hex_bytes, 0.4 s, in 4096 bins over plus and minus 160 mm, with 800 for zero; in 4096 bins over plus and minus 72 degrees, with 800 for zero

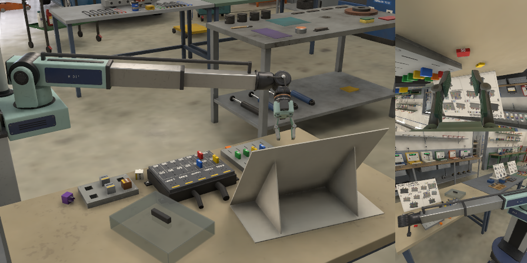R 318 749 1560, 0 70 -71, 100 -6 -6, 43. Base. Camera 812, -1 42 91, 100 2 0

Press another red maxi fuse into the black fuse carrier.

87382884681C7E87E38DB800800800
